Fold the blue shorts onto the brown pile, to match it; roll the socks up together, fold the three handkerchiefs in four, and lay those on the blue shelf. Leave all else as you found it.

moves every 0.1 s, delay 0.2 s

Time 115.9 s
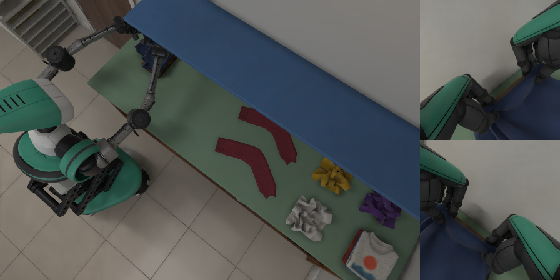C574 R444788466492597522543483589003t516529623i521547625m504547625r487548622l473549610e414767356 L422787483524597497424517437003t517470623i521451625m504452626r487452622l472451609e318755430

Rt504538483 Lt503463483m501512492
Rt503529489i498489494m500498497r499506501l498506501 Lt501472489i498513493m500504495r500494501l499494501
Rt500509498i500511501m500515501r499517501l497517501 Lt499493499i500493500m500487501r500487501l498485502
Rt499492501i500520501m500526502r500521501l499524500 Lt498508501i499479500m500479499r499478500l500479501
Rt499488501i501520500m501521500r501514499l501516499 Lt497512502i496478500m501482500r501483500
Rt499485502i500519499m501513499r501509499 Lt497514501i497481498m500486499r501492499l501492499
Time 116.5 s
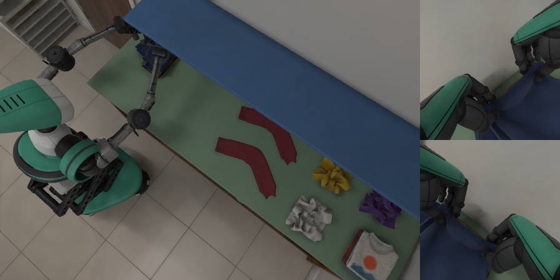C574 R445787466492597522544483588008t516533623i521555626m504556626r486559623l470560611e414767356 L422788484524597498424517437007t518467623i524446626m504444626r487443623l470440610e318755430

Ri500509500m500504499r501506499l502504499 Lt498511501i499492500m500494500r501494499l501494499
Rt500494500i500502500m500501500r500504500 Lt498508500i500499500r500496499
Rt501497500i500498500
Rl500501500 Li500502500
Rt501500500 Lt500503500
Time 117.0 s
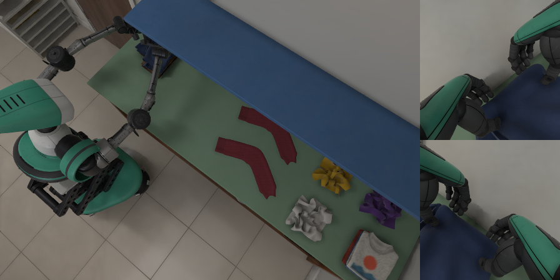C574 R445787466492597522544483588041t514518624i521574626m504573626r488573622l473575609e414767356 L422787484524597498424517437040t514481624i521426625m504427625r488427622l472425609e318755430

Lt500502500
Rt500501500 Lt500501500
Rt500502500
Rt500502500 Lt500500501
Rm500499500r500499500l500498500
Rt500507499i500497499m500497499r500494500l500494500
R500498500t501511498i500494499m500496499 L500499500t501497500i500502500m500502500r500505500l500504500
R500492500501500499500t501510498l500496500 L500492501t501492498i500504499m500503499r500507500l500506500
R501483500t500504499r500497500l500497500 L500484501501500499500t501491498i500504499m500503499l500506500
R501473498502499498500t499500500m500499500r500497500l500497500 L498473500502500498500t500495499i500502500
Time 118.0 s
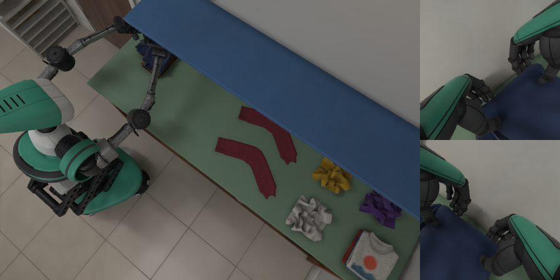C574 R445787466492597522544483588031t515525624i521570625m504570625r487568622l473570609e414767356 L422787484524597497424517437038t515480625i521428625m504428625r488428621l472426609e318755430

R499466495502499498500t499491502i500505501m500504501r500506500l500506500 L494466498502500498500t500505501i500497501m500497501r500494500l500494500e489482504
R497466487e512491488 L488465494m500497501
R497479487r500507500 L489478494
R499492493m500501500
R499500500500500500500l500501500 L499500499500500500500
